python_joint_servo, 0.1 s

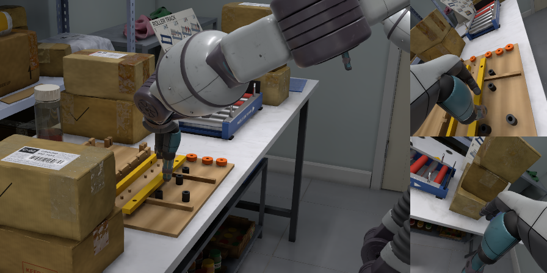R joints -19 22 52 138 44 -81 5, 304 -562 167, 0 0 -100, 94 -34 0, 119, tips 21 -14 152, 30 130 154, 6 130 155. L joints 89 70 -102 104 110 -32 -53, 586 308 68, 2 -4 -100, -39 92 -4, 14, tips 21 -34 153, 23 -83 155, 8 -54 93. Torso joints 514. Base. Camera 146 1513 617, 26 -90 -34, -96 -29 3
right.servo_j([-0.326, 0.391, 0.914, 2.403, 0.774, -1.409, 0.095])
right.gripper.move(0.119)
right.move_thumb(0.021, -0.014, 0.152)
right.move_index(0.030, 0.130, 0.154)
right.move_middle(0.006, 0.130, 0.155)
left.servo_j([1.555, 1.215, -1.777, 1.813, 1.922, -0.561, -0.930])
left.gripper.move(0.014)
left.move_thumb(0.021, -0.034, 0.153)
left.move_index(0.023, -0.083, 0.155)
left.move_middle(0.008, -0.054, 0.093)
torso.move(0.514)
base.move(0.000, 0.000, 0.000)

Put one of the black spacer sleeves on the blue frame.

left.servo_j([1.555, 1.217, -1.777, 1.816, 1.920, -0.560, -0.929])
left.move_index(0.022, -0.083, 0.155)
left.move_middle(0.008, -0.054, 0.092)
